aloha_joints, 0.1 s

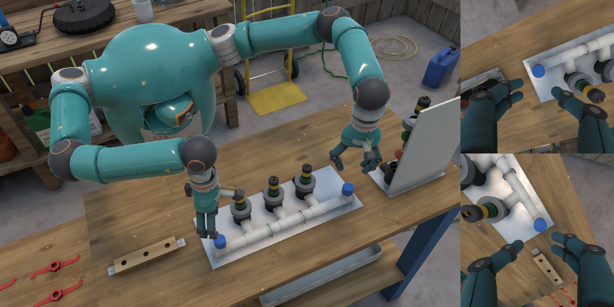R joints 111 32 -66 72 91 -100 94, 547 -3 993, 2 -2 -100, 87 -49 3, 43, tips 0 -30 145, 12 30 146, -12 30 146. L joints 113 82 -90 81 -73 87 -91, 545 391 994, 1 -1 -100, -41 -91 0, 44, tips 0 31 145, 12 -30 147, -12 -30 147. Torso joints 434. Base. Camera 1011 -71 1725, -65 19 -73, 37 93 -9
[1.973, 1.428, -1.571, 1.421, -1.281, 1.525, -1.593, 0.35, 0.000, 0.031, 0.145, 0.012, -0.030, 0.147, -0.012, -0.030, 0.147, 1.939, 0.555, -1.152, 1.256, 1.580, -1.747, 1.634, 0.34, 0.000, -0.030, 0.145, 0.012, 0.030, 0.146, -0.012, 0.030, 0.146, 0.434, 0.000, 0.000, 0.000]

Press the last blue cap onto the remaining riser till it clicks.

[2.001, 1.552, -1.550, 1.527, -1.274, 1.577, -1.599, 0.36, 0.000, 0.032, 0.145, 0.012, -0.030, 0.146, -0.012, -0.031, 0.146, 1.944, 0.669, -1.120, 1.458, 1.647, -1.779, 1.740, 0.35, 0.000, -0.031, 0.145, 0.012, 0.030, 0.146, -0.012, 0.031, 0.146, 0.433, 0.000, 0.000, 0.000]
